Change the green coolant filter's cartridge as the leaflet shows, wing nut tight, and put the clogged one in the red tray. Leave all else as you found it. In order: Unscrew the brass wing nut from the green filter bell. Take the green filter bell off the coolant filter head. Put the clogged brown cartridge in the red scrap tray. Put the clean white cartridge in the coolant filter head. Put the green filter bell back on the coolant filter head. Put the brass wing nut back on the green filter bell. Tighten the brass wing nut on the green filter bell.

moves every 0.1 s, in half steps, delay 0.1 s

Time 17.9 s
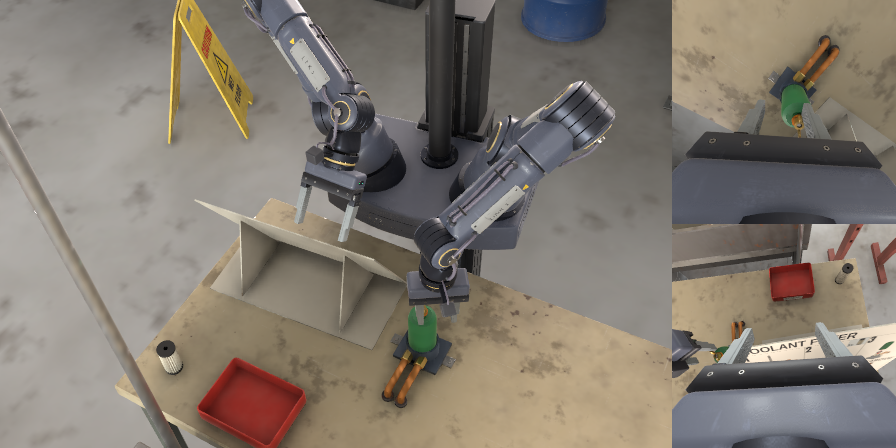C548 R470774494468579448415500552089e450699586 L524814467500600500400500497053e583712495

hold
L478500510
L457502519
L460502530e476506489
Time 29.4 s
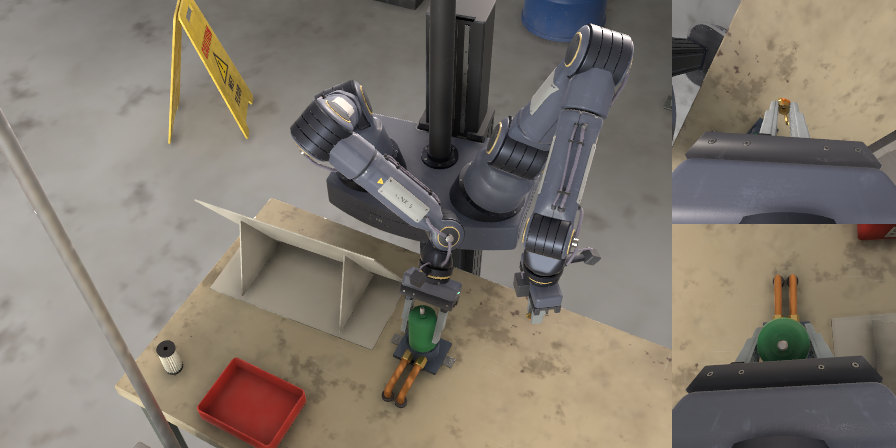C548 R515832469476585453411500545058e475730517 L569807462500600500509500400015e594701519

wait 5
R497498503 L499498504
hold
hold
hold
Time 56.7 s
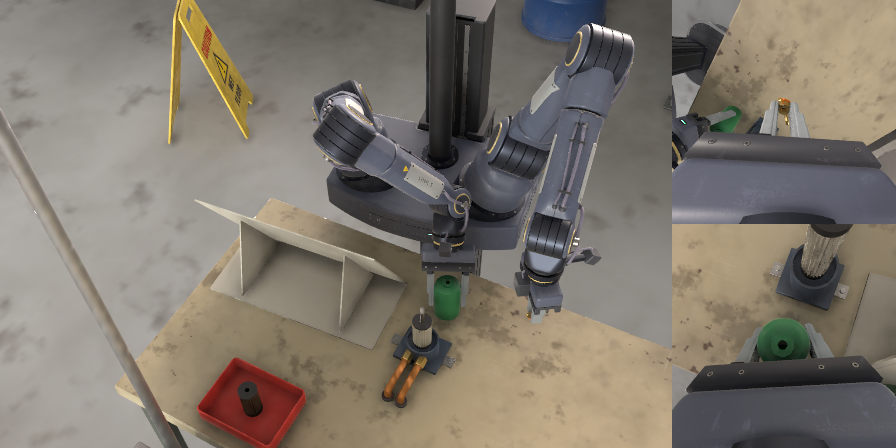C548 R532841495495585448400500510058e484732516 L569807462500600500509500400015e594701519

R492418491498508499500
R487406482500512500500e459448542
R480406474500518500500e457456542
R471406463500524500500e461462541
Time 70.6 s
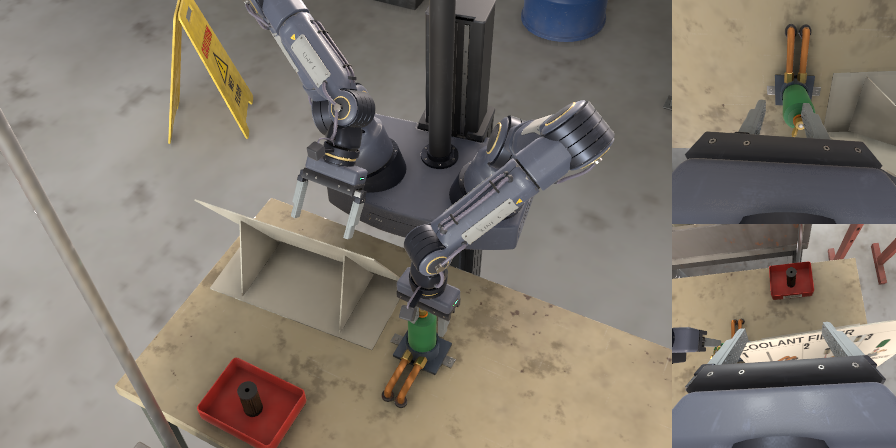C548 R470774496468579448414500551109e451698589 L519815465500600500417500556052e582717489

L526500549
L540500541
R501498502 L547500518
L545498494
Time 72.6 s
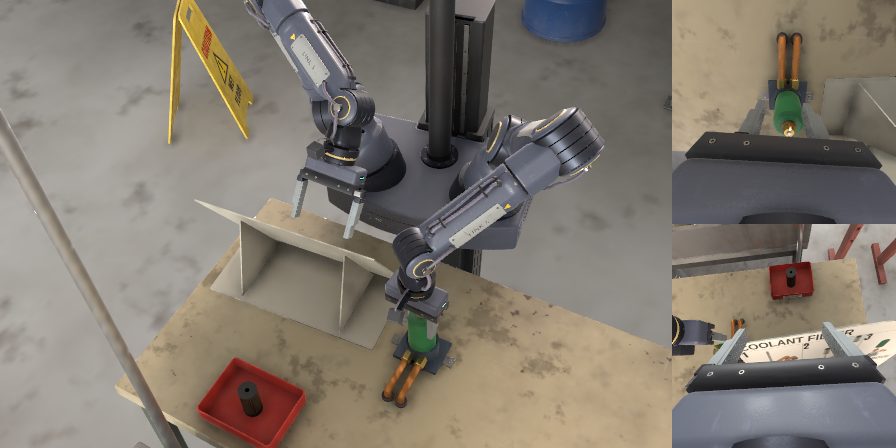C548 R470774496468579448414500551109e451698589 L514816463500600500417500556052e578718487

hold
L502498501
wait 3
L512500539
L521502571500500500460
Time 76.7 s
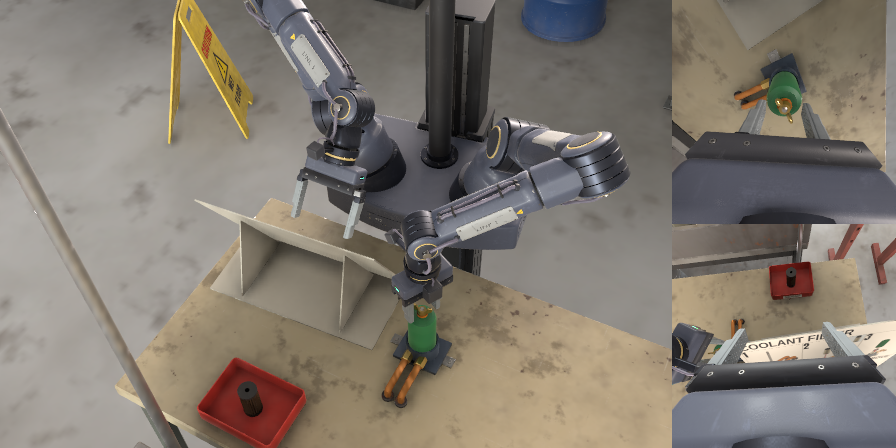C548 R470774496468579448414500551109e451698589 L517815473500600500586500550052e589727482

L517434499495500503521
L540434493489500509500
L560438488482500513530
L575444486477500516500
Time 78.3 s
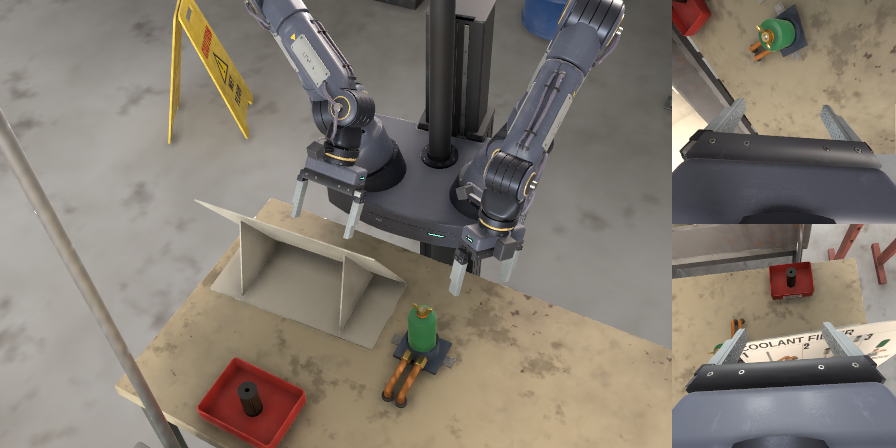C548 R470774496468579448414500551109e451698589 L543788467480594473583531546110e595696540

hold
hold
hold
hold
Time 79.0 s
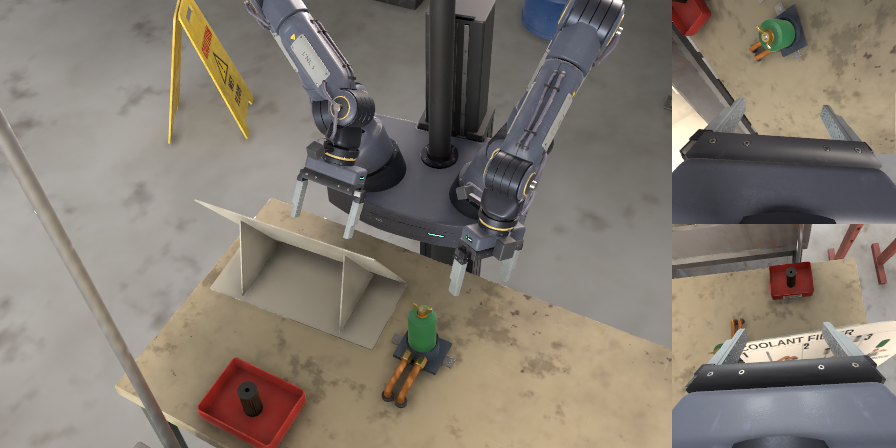C548 R470774496468579448414500551109e451698589 L543788467480594473583531546110e595696539

done
